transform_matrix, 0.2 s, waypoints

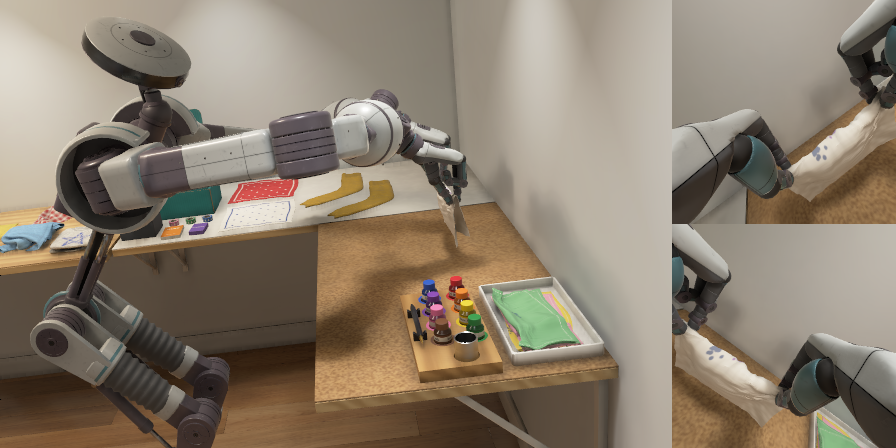R 842 22 191, 16 1 -99, 98 10 16, 0, tips 22 49 154, 24 68 156, 9 56 78. L 842 226 189, 15 0 -99, -98 9 -15, 0, tips 22 -43 153, 25 -63 155, 9 -56 78. Base. Camera 589 -1621 759, -3 94 -34, 99 -2 -13
right matrix: -0.098 0.983 0.157 0.842 0.995 0.098 0.006 0.022 -0.010 0.157 -0.988 0.191; gripper: 0.000; thumb: 0.022 0.049 0.154; index: 0.024 0.068 0.156; middle: 0.009 0.056 0.078
left matrix: -0.091 -0.984 0.154 0.842 -0.996 0.092 -0.003 0.226 -0.011 -0.153 -0.988 0.189; gripper: 0.000; thumb: 0.022 -0.043 0.153; index: 0.025 -0.063 0.155; middle: 0.009 -0.056 0.078
base: 0.000 0.000 0.000

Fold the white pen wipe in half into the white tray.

right matrix: -0.098 0.978 0.184 0.870 0.995 0.098 0.008 -0.004 -0.010 0.184 -0.983 0.192; thumb: 0.023 0.059 0.150; index: 0.027 0.054 0.151
left matrix: -0.090 -0.979 0.181 0.870 -0.996 0.092 -0.001 0.199 -0.016 -0.180 -0.984 0.191; thumb: 0.022 -0.052 0.150; index: 0.027 -0.052 0.151; middle: 0.009 -0.056 0.079
